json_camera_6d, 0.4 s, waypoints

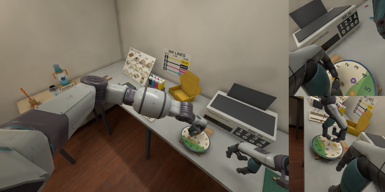R 436 320 558, -13 76 64, -21 -65 73, 27, tips 22 25 153, 22 90 155, 9 54 93. L 322 237 722, 5 82 57, -90 29 -33, 0, tips 24 -42 134, 27 -71 136, 9 -55 85. Base. Camera 718, 0 -75 -66
{"right": {"position": [0.436, 0.320, 0.558], "rotation": [-0.971, 0.039, -0.238, -0.205, -0.651, 0.731], "gripper": 0.027, "thumb": [0.022, 0.025, 0.153], "index": [0.022, 0.090, 0.155], "middle": [0.009, 0.054, 0.093]}, "left": {"position": [0.322, 0.237, 0.722], "rotation": [0.439, 0.494, -0.751, -0.897, 0.290, -0.333], "gripper": 0.000, "thumb": [0.024, -0.042, 0.134], "index": [0.027, -0.071, 0.136], "middle": [0.009, -0.055, 0.085]}, "base": [0.000, 0.000, 0.000]}

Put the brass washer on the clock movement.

{"right": {"position": [0.436, 0.320, 0.558], "rotation": [-0.971, 0.039, -0.238, -0.205, -0.651, 0.731], "gripper": 0.027, "thumb": [0.022, 0.025, 0.153], "index": [0.022, 0.090, 0.155], "middle": [0.009, 0.054, 0.093]}, "left": {"position": [0.324, 0.247, 0.723], "rotation": [0.438, 0.494, -0.751, -0.897, 0.290, -0.333], "gripper": 0.000, "thumb": [0.024, -0.045, 0.132], "index": [0.027, -0.068, 0.135], "middle": [0.009, -0.055, 0.084]}, "base": [0.000, 0.000, 0.000]}
